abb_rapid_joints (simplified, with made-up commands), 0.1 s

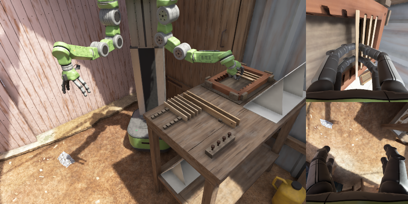R joints 15 5 75 36 113 156 16, 542 -321 140, 0 0 -100, 15 99 0, 126, tips 18 -74 147, 18 74 147, -18 74 147, -18 -74 147. L joints 58 -15 70 46 103 107 38, 180 681 66, -50 50 -71, -49 51 70, 0, tips 19 7 145, 18 -9 146, -18 -8 146, -18 8 145. Torso joints 687. Base. Camera 1407 313 722, -79 -16 -59, -14 99 -7
T_ROB_R: MoveAbsJ [15.0,5.0,74.9,35.9,112.6,156.4,16.4], v10, fine, tool0;
T_ROB_R: g_MoveTo 126.1;
T_ROB_R: Set_thumb [18.4,-73.8,146.7];
T_ROB_R: Set_index [18.4,73.7,146.7];
T_ROB_R: Set_middle [-18.4,73.7,146.7];
T_ROB_R: Set_ring [-18.4,-73.7,146.7];
T_ROB_L: MoveAbsJ [58.1,-15.0,70.0,45.9,102.6,107.5,38.2], v10, fine, tool0;
T_ROB_L: g_MoveTo 0.2;
T_ROB_L: Set_thumb [18.7,7.4,144.7];
T_ROB_L: Set_index [18.4,-8.8,145.6];
T_ROB_L: Set_middle [-18.4,-8.4,145.7];
T_ROB_L: Set_ring [-18.4,7.8,144.9];
Set_torso [686.9];
Set_base [0.0,0.0,0.0];

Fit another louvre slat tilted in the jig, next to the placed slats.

T_ROB_L: MoveAbsJ [59.2,-13.7,67.9,45.5,104.0,105.1,39.3], v100, fine, tool0;
T_ROB_L: g_MoveTo 0.0;
T_ROB_L: Set_thumb [18.7,-16.6,129.7];
T_ROB_L: Set_index [18.4,29.4,118.4];
T_ROB_L: Set_middle [-18.4,29.6,118.6];
T_ROB_L: Set_ring [-18.4,-28.7,119.4];
Set_base [0.2,0.1,0.0];
